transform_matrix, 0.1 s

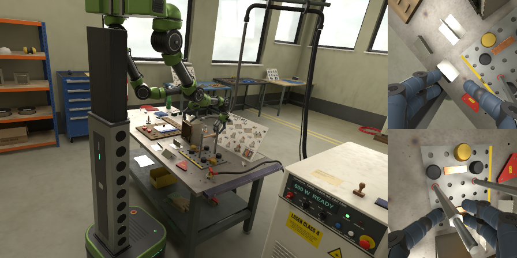R 660 -221 962, -29 7 -96, -93 20 30, 26, tips 0 -23 146, 12 21 147, -12 21 146. L 513 -39 1035, -15 25 -96, 48 -83 -29, 30, tips 0 24 146, 12 -23 147, -12 -23 147. Base. Camera -761 -1147 1617, 72 59 -36, 66 -74 10
right matrix: -0.213 -0.934 -0.288 0.660 -0.977 0.202 0.068 -0.221 -0.006 0.296 -0.955 0.962; gripper: 0.026; thumb: 0.000 -0.023 0.146; index: 0.012 0.021 0.147; middle: -0.012 0.021 0.146
left matrix: 0.865 0.480 -0.149 0.513 0.502 -0.827 0.253 -0.039 -0.002 -0.294 -0.956 1.035; gripper: 0.030; thumb: 0.000 0.024 0.146; index: 0.012 -0.023 0.147; middle: -0.012 -0.023 0.147
base: 0.000 0.000 0.000

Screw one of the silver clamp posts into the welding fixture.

right matrix: -0.213 -0.934 -0.287 0.660 -0.977 0.202 0.068 -0.221 -0.006 0.295 -0.956 0.962; gripper: 0.020; thumb: 0.000 -0.018 0.146; index: 0.012 0.016 0.147; middle: -0.012 0.017 0.146
left middle: -0.012 -0.022 0.146
